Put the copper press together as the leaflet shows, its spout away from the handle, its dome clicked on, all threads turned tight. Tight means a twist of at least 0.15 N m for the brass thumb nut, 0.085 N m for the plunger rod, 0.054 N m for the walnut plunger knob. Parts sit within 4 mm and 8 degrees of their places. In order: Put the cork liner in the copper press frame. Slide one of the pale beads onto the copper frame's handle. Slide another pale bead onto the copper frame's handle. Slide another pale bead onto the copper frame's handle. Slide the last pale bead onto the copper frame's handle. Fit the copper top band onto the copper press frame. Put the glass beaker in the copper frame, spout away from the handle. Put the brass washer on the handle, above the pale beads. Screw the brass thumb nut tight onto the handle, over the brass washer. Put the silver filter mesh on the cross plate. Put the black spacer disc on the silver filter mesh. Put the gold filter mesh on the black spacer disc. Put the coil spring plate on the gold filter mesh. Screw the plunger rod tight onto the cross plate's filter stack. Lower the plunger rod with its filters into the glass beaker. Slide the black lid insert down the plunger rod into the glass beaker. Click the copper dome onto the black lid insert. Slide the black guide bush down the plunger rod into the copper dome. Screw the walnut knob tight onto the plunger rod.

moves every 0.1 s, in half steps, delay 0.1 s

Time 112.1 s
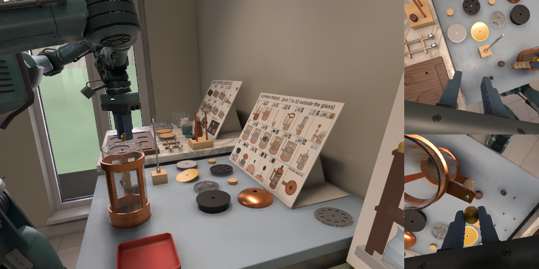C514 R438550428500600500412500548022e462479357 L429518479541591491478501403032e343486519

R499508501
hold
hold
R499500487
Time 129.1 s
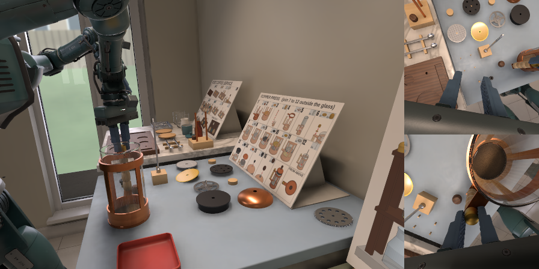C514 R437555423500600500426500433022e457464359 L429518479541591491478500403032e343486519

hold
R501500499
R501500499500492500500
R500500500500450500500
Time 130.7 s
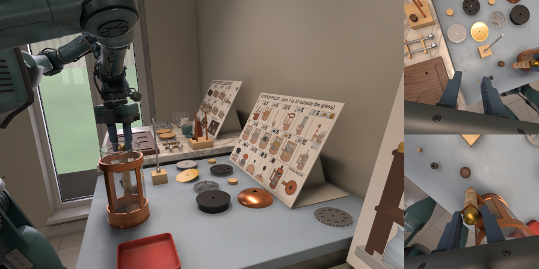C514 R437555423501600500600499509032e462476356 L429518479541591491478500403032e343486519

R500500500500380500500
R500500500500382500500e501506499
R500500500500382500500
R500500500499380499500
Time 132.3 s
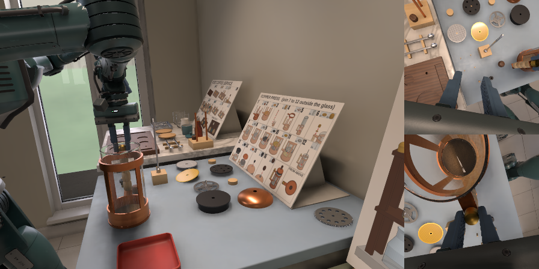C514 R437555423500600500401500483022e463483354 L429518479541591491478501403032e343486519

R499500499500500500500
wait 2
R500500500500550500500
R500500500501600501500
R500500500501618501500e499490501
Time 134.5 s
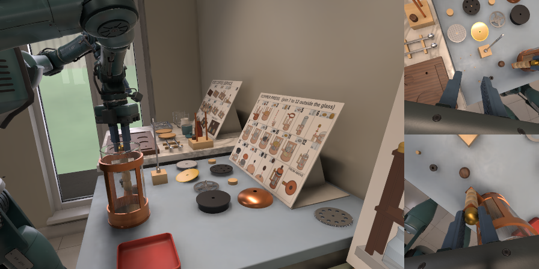C514 R437555423500600499580499441022e461473357 L429518479541591491478501403032e343486519

R500500500503620500500
R499500499500620500500e493480504
R499500499500618500500
R499500499501618501500
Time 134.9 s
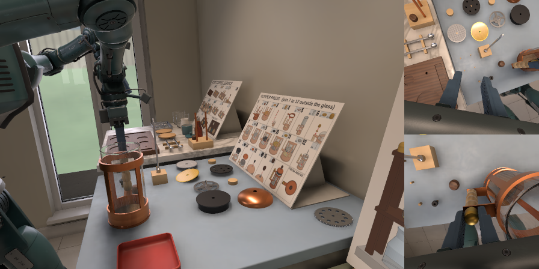C514 R437555423500600500514500401022e459470358 L429518479541591491478501403032e343486519

R499500499501618501500
R499500499501620501500
R500500500501612501510
R500500500500570500500e491482508
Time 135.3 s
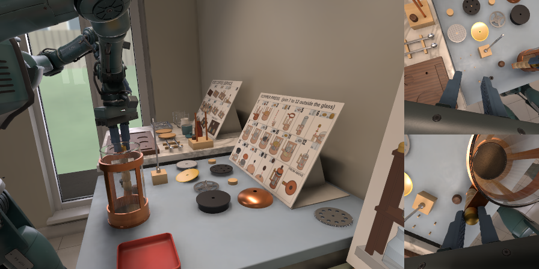C514 R437555423500600500433500426022e458466358 L429518479541591491478501403032e343486519

R500500500500524500500
hold
R500500500500492500500
R500500500500450500500
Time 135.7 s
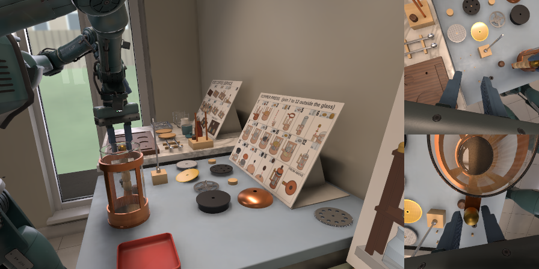C514 R437555423500600500420500440032e457465359 L429518479541591491478501403032e343486519

R500500500500406500500
R500500500500386500500
R501500501499382499500
R501500501499382499500
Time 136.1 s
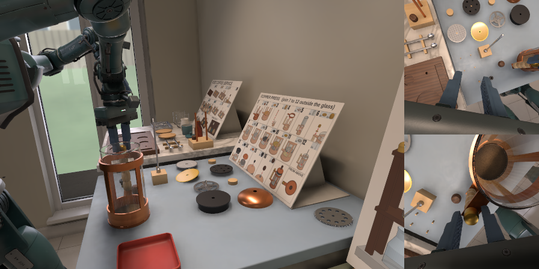C514 R437555423500600500475500403032e459469358 L429518479541591491478501403032e343486519

R501500499500382500500
R501500499500382500500
R500500500499382499500
R499500501499382499500e501508501
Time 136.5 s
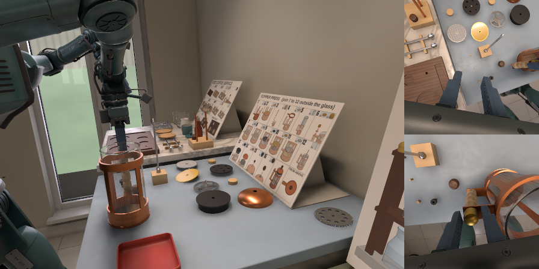C514 R437555423500600499560499420032e461473357 L429518479541591491478501403032e343486519

R500500500500382500500
R500500500500382500500
R500502500500382500500
R501500501500380500500
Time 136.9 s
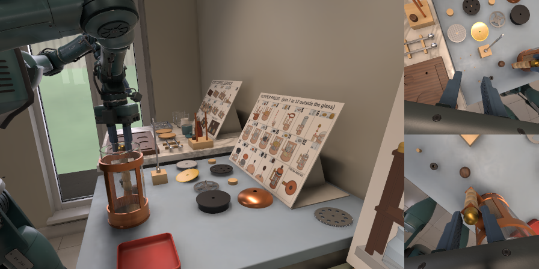C514 R437555423500600500600500496032e462476356 L429518479541591491478501403032e343486519

R500500500500382500500
R500500500500382500500e501506499
R500500500499380499500
R500500500500382497500
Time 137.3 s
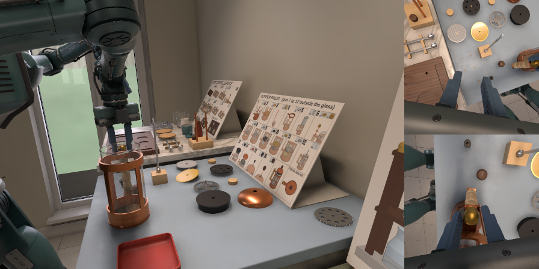C514 R437555423500600500566500575032e462478355 L429517479541591491478501403032e343486519

R499500501500382500500
R500500500500382500500
R500500500499382499500
R500500500499382499500
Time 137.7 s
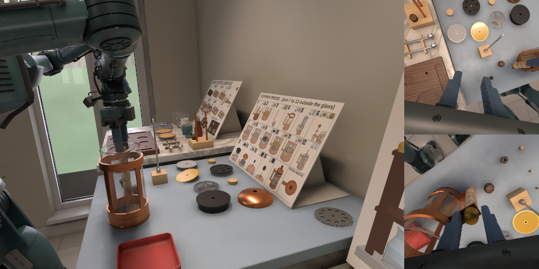C514 R437555423500600501483499599032e463481354 L429518479541591491478501403032e343486519

R500500500499382499500
R501500499499380499500e500502500
R499500499500382500500
R500500500499382501500
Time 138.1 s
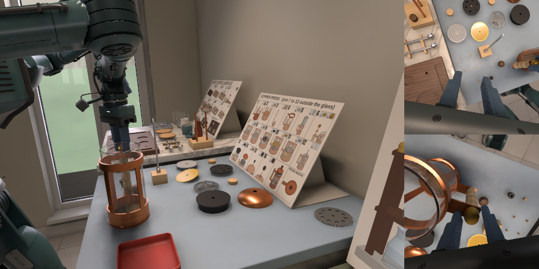C514 R437555423500600501408500539032e463482354 L429518479541591491478501403032e343486519

R501502499499390499481
R500500500499432499500
R500500500500476500500
R500500500500496500500
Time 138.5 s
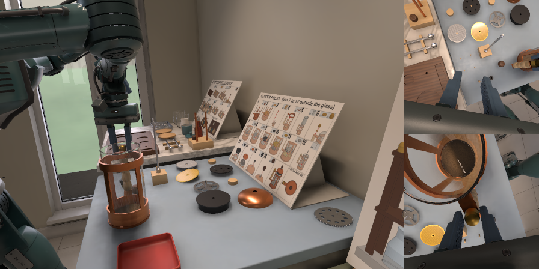C514 R437555423499600500401499487023e463483354 L429518479541591491478501403032e343486519

hold
hold
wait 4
R501502501500550500500
R501502501500600500500e499488501
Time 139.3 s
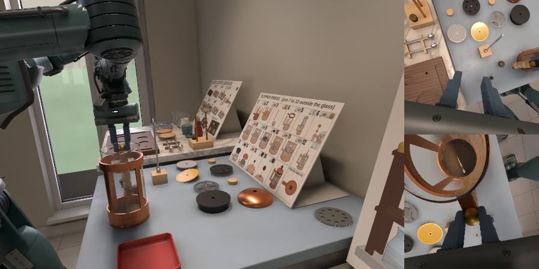C514 R437555423500600500400500501022e463483354 L429518479541591491478501403032e343486519

R501502501501616501500
R500502500501618501500
R500502500501620501500
R500502500501618501500
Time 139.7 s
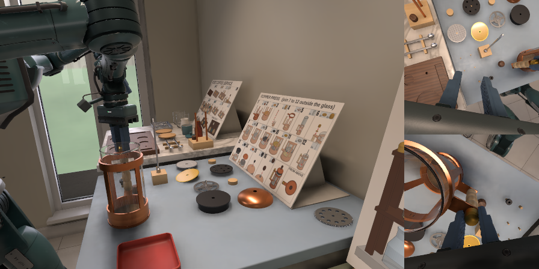C514 R437555423500600500430500571022e463481355 L429518479541591491478501403032e343486519

R501502499501618501500
R501502499501618501500 L500500500
R501502499501618501500e497486503
R501502499501620501500
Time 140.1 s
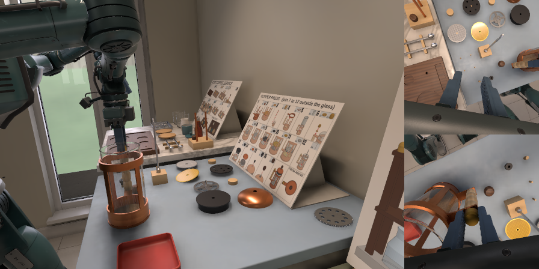C514 R437555423500600500510500599022e462479355 L429518479541591491478500403032e343486519

R501502499500618500500
R501502499500618500500
R500502497501618501500
R500502497501620501500
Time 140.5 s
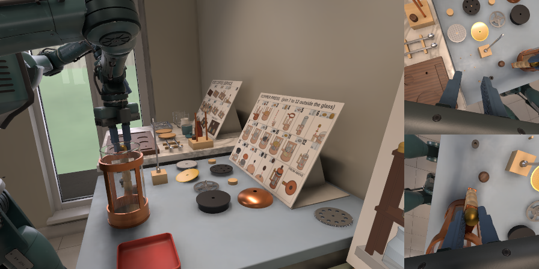C514 R437555423500600500589500545022e462477355 L429518479541591491478500403032e343486519

R500502497500618500500
R500502497500618500500e494484508
R500502497500620500500
R499502499500612500500
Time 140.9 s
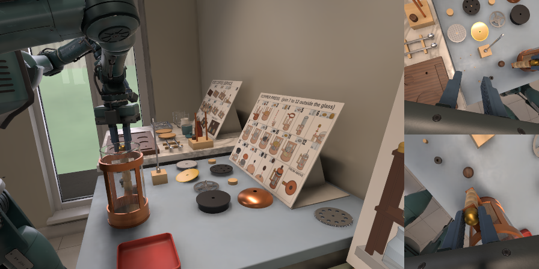C514 R437555423500600500591500459022e461475356 L429518479541591491478501403032e343486519

R499502499500570500500
R500502500500526500500
hold
R497500500
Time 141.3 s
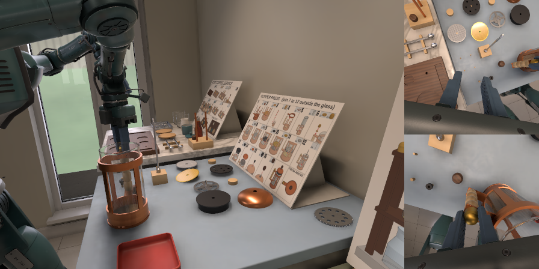C514 R437555423501600500574499433021e461474356 L429518479541591491478501403032e343486519

R497500500500508500500
R497502500500544500500
R497502500500574503500
R497500500500556503500
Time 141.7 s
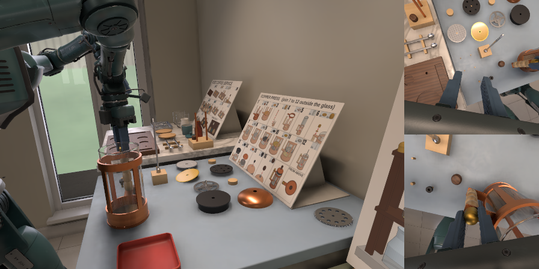C514 R437555423501600500559499419022e461473357 L429518479541591491478501403032e343486519

R496500501501522501500
R497500503
hold
R497500503500500500513
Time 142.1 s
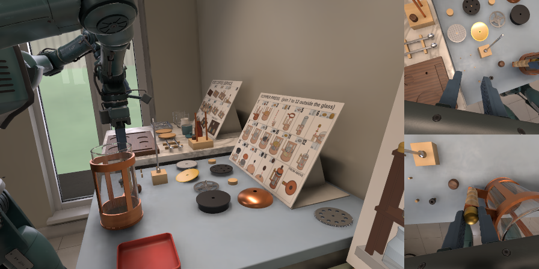C514 R437555423501600499544499410022e461473357 L429518479541591491478501403032e343486519

hold
R499500501
hold
R500496500 L503502500500496503540
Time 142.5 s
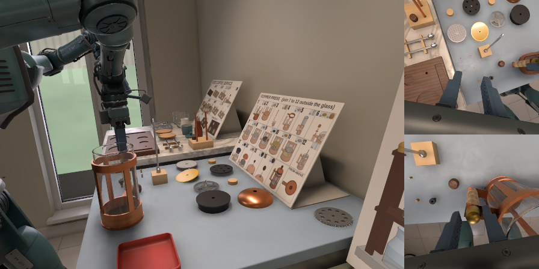C514 R437555423501600499544499410035e461473357 L429518479541591491478501403032e343486519

R500478500 L511514503498484507540
R501454499 L524530505497470511540e534480504
R503430497502502496500 L536548507494454517540e559470503
R508416488503504492500 L546558509494440520540e581468499
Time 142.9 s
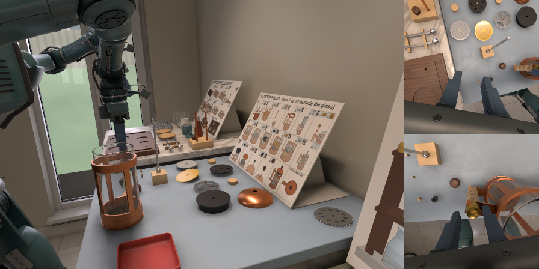C514 R437548423501600500544499410035e460468355 L433522479537593495494497400032e351482520

R517426457503504489500 L551564511495432521540
R530444423505504487500 L552564512498430518540
R537462407505506487500e499464392 L552562509501430516540
R540472401505506487500e492472391 L552564509504428513540
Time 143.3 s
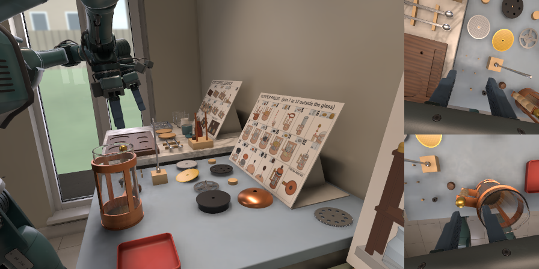C514 R443533409511599504540499408035e459458337 L445538482519598508549497413062e372477518

R538478400503504486500 L551564511508428512540
R540482398503504486500 L551562511509430510537e595502464
R540482398505504487500 L551560511511430506500e592510459
R540482398505506487500 L551560511514430503500e590518453
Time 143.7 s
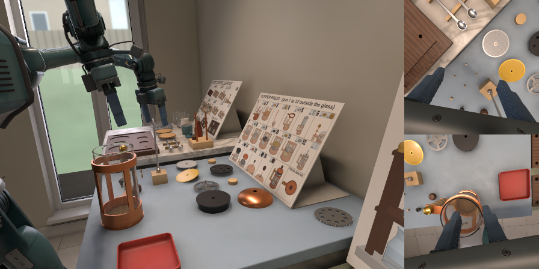C514 R450529389520598507537499407035e455456311 L455550484505598519583506445094e393478510

R540482398503506486500 L551562511517430504500e587526447
R540482398502504487500 L551562511520430501500
R538480400505504487500 L549562509523432498500
R538480397505506487500 L548564511526434495500
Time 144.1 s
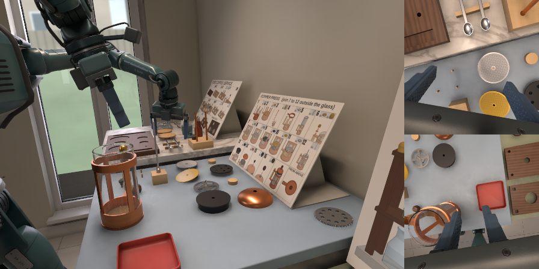C514 R459525367529595510534499406035e443464284 L466564487489595531599512497108e411486497

R538480400505506487500 L544564509527436494500
R538482405505504487500 L539564507529438493500
R530486423502504490500 L527552505524452494500
R521490446502504493500 L513538505517468495500
